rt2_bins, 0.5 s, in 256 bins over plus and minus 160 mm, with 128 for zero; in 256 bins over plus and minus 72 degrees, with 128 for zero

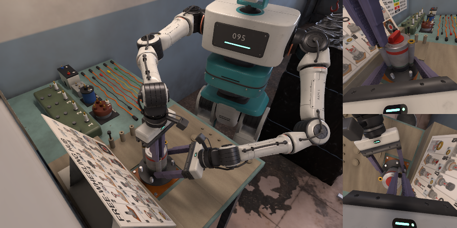R 596 -66 985, 0 0 -100, 99 -10 0, 14. L 559 -74 890, 24 -83 -50, -96 -28 0, 95. Base. Camera 964 210 1602, -62 -38 -68, -53 85 1

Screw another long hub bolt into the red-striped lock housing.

0 128 128 128 128 128 96 198 128 128 128 128 128 128 84 128 128 128
